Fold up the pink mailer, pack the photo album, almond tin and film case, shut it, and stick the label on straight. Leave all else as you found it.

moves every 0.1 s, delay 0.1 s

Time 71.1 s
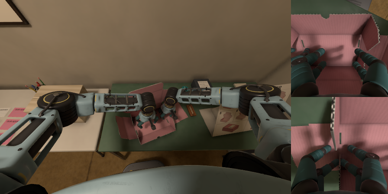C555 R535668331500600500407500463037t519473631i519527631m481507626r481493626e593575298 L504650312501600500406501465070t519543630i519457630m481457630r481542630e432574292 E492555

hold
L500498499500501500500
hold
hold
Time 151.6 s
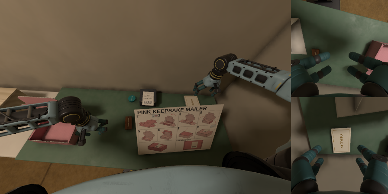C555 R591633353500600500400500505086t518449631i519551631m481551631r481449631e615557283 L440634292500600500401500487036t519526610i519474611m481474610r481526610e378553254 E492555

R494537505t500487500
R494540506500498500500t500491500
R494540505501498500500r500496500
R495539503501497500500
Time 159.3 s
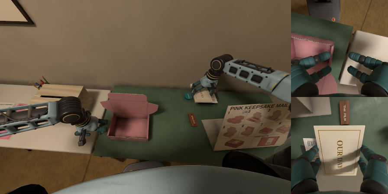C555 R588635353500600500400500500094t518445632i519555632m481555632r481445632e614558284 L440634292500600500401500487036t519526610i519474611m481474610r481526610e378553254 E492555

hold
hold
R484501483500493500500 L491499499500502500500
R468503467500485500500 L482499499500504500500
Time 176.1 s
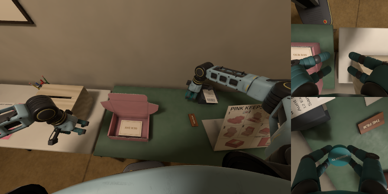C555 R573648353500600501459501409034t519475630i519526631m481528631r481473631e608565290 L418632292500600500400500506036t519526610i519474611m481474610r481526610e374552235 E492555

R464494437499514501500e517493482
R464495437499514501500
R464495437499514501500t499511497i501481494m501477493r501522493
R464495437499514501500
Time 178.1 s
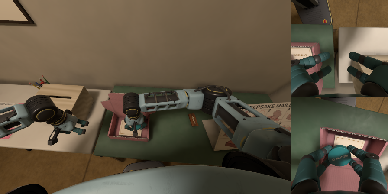C555 R483643304501600500400501493034t519475630i519526631m481528631r481473631e559584304 L418632293500600500400500507036t519526610i519474611m481474610r481526610e374552235 E492555

R453509517501513501500i502481494m502477493r502522493
R465512516501509502500i502481494m502477493r502522493
R480509512501505502500i502481494m502477493r502522493
Ri502481494m502477493r502522493
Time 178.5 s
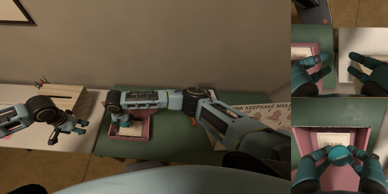C555 R469646309501600499400501506034t519475630i519526631m481528631r481473631e545584302 L418633293500600500400500507036t519526610i519474611m481474610r481526610e375552235 E492555

Ri502481494m502477493r502522493
Ri502481494m502477493r502522493
Ri502481494m502477493r502522493
Ri502481494m502477493r502522493
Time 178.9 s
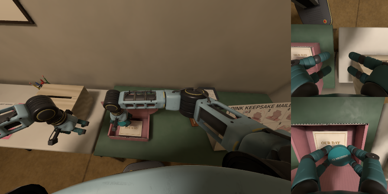C555 R468647310500600500400500507034t519475630i519526631m481528631r481473631e544584302 L418632293500600500400500507036t519526610i519474611m481474610r481526610e374552235 E492555

Ri502481494m502477493r502522493
Ri502481494m502477493r502522493
R502500500i502481494m502477493r502522493
Ri502481494m502477493r502522493
R502500500i502481494m502477493r502522493
Ri502481494m502477493r502522493
Ri502481494m502477493r502522493
Ri502481494m502477493r502522493
Ri502481494m502477493r502522493
R502507499i502481494m502477493r502522493
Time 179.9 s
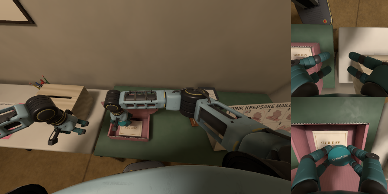C555 R469647310500600500400500506034t519475630i519526631m481528631r481473631e545584302 L418633293500600500400500507036t519526610i519474611m481474610r481526610e374552235 E492555

R502521498i502481494m502477493r502522493
R502534498i502481494m502477493r502522493
R502541498t499511498i502481494m502477493r502522493
R502539499i502481494m502477493r502522493
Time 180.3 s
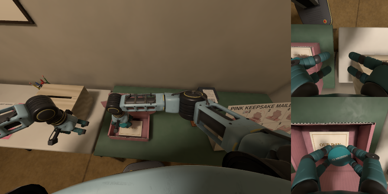C555 R469656310500600500400500507034t519475630i519526631m481528631r481473631e544587300 L418632293500600500400500507036t519526610i519474611m481474610r481526610e374552235 E492555

R502533499i502481493m502477492r502522492
R501524499t499511497i502481494m502477492r502522493
R501517499i502481494m502477492r502522493
R501511499i502481494m502477492r502522493
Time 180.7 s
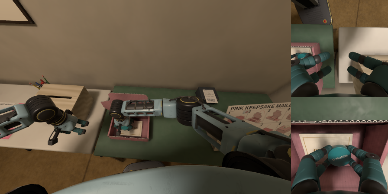C555 R469666310500600500400500507034t519475631i519526630m481528631r481472631e542591297 L418632293500600500400500507036t519526610i519474611m481474610r481526610e374552235 E492555

Ri502481494m502477493r502522493
Ri502481494m502477493r502522493
Ri502481494m502477492r502522493
Ri502481494m502477492r502522493
Ri502481494m502477492r502522493
Rt499509498i502486496m502483495r502517495
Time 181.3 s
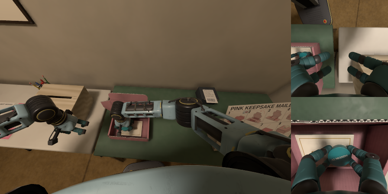C555 R469668310500600500400500506036t519474631i519526631m481529631r481472631e542591297 L418633293500600500400500507036t519526610i519474611m481474610r481526610e374552235 E492555

Rt500503499i501495499m501494499r501506499
Rt500499500i500501500m500501500r500499500
Rt500497500i500503500m500503500r500497500
Rt500495500i500505500m500505500r500495500
Rt500490500i500509500m500508500r500491500
Rt500490500m500508500
Rt500494500m500504500r500496500
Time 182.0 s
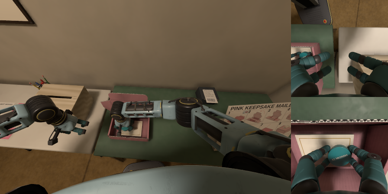C555 R469668310500600500400500506049t519467631i519532631m481534631r481466631e542591297 L418633293500600500400500507036t519526610i519474611m481474610r481526610e374552235 E492555

Rt500499500i500502500
Rm500499500r500501500
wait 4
R501498499
R501493499
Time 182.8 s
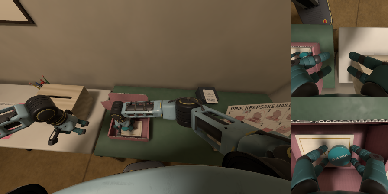C555 R469667310500600500400500506055t519464631i519536631m481537631r481463631e542591297 L418633293500600500400500507036t519526610i519474611m481474610r481526610e374552235 E492555

R501485499
R501471499
R501461499e505485513
R501468499
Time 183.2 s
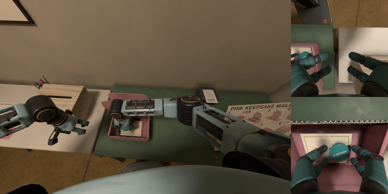C555 R469660310499600500400499506055t519464631i519536631m481537631r481463631e544589299 L418633293500600500400500507036t519526610i519474611m481474610r481526610e374552235 E492555

R501481499
hold
R501498499
hold
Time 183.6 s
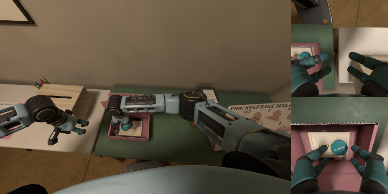C555 R469655310500600500400500506055t519464631i519536631m481537631r481463631e544586301 L418632293500600500400500507036t519526610i519474611m481474610r481526610e374552235 E492555

hold
R505482499t500498500i500502500m500501500r500499500
R512467498
R530466495500498500500
R549477493500497499500m500501500r500499500
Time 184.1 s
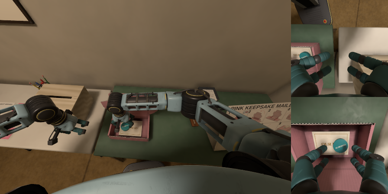C555 R473647309499600500400499506058t519462631i519537631m481537631r481463631e549584303 L418632293500600500400500507036t519526610i519474611m481474610r481526610e374552235 E492555

R563488491500496499500
R568493490500496499500
R569496490499495499500
R569497489499495499500
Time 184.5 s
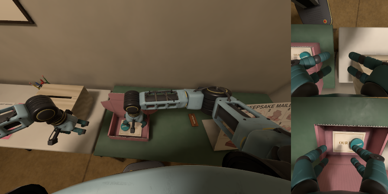C555 R493644307499600501400499501059t519462631i519537631m481537631r481463631e570583304 L418632293500600500400500507036t519526610i519474611m481474610r481526610e374552235 E492555

R569497489499495499500e565486486
R570496490499496499500
R570496496499496499500
R569496503499495499500
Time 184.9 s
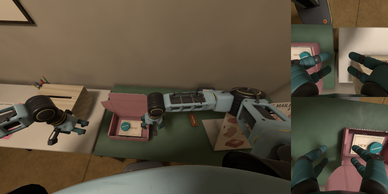C555 R516643304499600501400499496059t519462631i519537631m481537631r481462631e592578298 L418632293500600500400500507036t519526610i519474611m481474610r481526610e374552235 E492555

R564496516499495499500
R559496529499496499500
R553496541500496499500
R549496546500496499500
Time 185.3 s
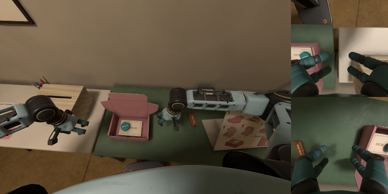C555 R536641312499600500400499490059t519462631i519537631m481538631r481462631e608570289 L418632293500600500400500507036t519526610i519474611m481474610r481526610e374552235 E492555

R548496549500496499500
R544496547
R532497533501498500500
R517497517501499500500
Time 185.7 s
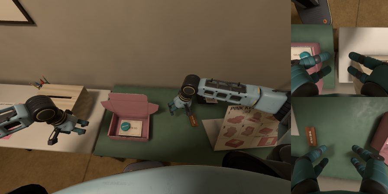C555 R551640328499600499401499486059t519462631i519537631m481538631r481462631e612566285 L418632293500600500400500507036t519526610i519474611m481474610r481526610e374552235 E492555

hold
hold
hold
hold
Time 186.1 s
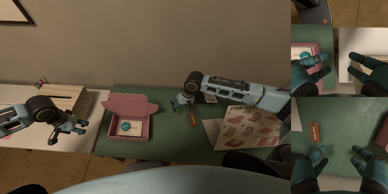C555 R552640329500600500401500486059t519462631i519537631m481538631r481462631e612566285 L418632293500600500400500507036t519526610i519474611m481474610r481526610e374552235 E492555

hold
R500500499
R499500498
hold
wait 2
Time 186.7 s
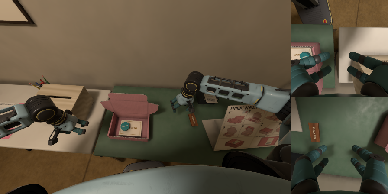C555 R552640329500600500401500486059t519462631i519537631m481538631r481462631e612566285 L418632293500600500400500507036t519526610i519474611m481474610r481526610e374552235 E492555

hold
B495507495
B487519486
B479533477
B473542470
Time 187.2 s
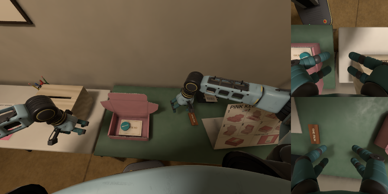C555 R551641328499600500401499486059t519462631i519537631m481538631r481462631e609566280 L417632292500600500400500507036t519526610i519474611m481474610r481526610e370552232 E492555

B470548466
B469549465
B472545468
B477536474
